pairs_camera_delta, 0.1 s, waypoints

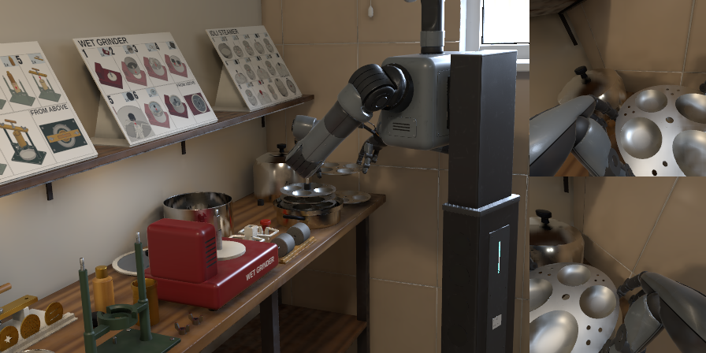R 350 -34 2522, -29 94 19, 2 -19 98, 43, tips 14 3 124, 27 90 125, 6 35 76, -13 40 67. L 173 -16 2494, 35 89 30, 37 16 -91, 43, tips 14 -3 123, 27 -90 125, 6 -35 76, -13 -40 66. Base. Camera 1473, -4 -97 -22

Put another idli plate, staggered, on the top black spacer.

R: position x=-36 y=-37 z=-61 rotation rx=-0.8 ry=+0.2 rz=+0.1 grip=-1 thumb thumb_x=+3 thumb_y=+0 thumb_z=+0 index index_x=+0 index_y=-2 index_z=+0 middle middle_x=+0 middle_y=+0 middle_z=+0 ring ring_x=+0 ring_y=+0 ring_z=+0 | L: position x=-29 y=-37 z=-62 rotation rx=-0.1 ry=+1.7 rz=+0.2 grip=-1 thumb thumb_x=+3 thumb_y=+0 thumb_z=+0 index index_x=+0 index_y=+1 index_z=+0 middle middle_x=+0 middle_y=+0 middle_z=+0 ring ring_x=+0 ring_y=+0 ring_z=+0 | base forward=+0 left=+0 turn_left=+0.0
